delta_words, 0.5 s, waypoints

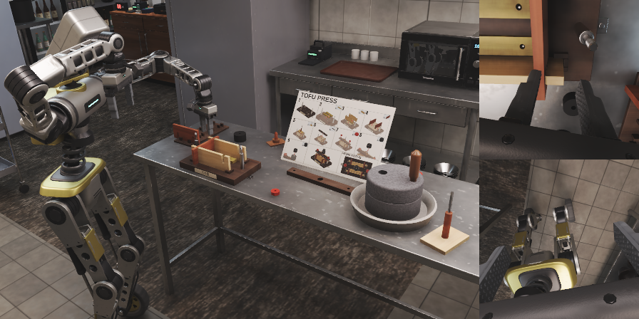R -401 500 1405, 0 100 0, -19 0 -98, 110. L -184 775 1840, 0 100 0, -63 0 77, 38. Base. Camera 1760, -3 45 89, 100 6 0

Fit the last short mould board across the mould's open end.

R right 0 L left 34 down 3 away 64 cw 32
